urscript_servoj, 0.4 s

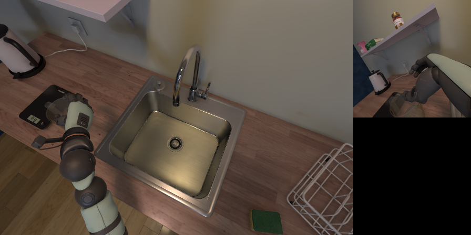R joints -51 9 119 1 -48 62, 357 488 1148, 6 91 -42, 96 5 26, 48, tips 15 15 124, 23 78 125, 5 78 125, -14 79 121, -35 79 109. Torso joints 424. Base. Head 26 61. Camera 258 29 1612, 43 21 -88, 44 -90 0
servoj([-0.8844, 0.1566, 2.0751, 0.0148, -0.8408, 1.0766])
rq_move(128)
set_thumb([0.015, 0.015, 0.124])
set_index([0.023, 0.078, 0.125])
set_middle([0.005, 0.078, 0.125])
set_ring([-0.014, 0.079, 0.121])
set_little([-0.035, 0.079, 0.109])
set_torso([0.424])
set_base([0.000, 0.000, 0.0000])
set_head([0.4549, 1.0698])

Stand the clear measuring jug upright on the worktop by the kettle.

servoj([-0.8867, 0.0622, 2.1715, 0.0164, -0.7404, 1.0808])
set_little([-0.034, 0.079, 0.109])
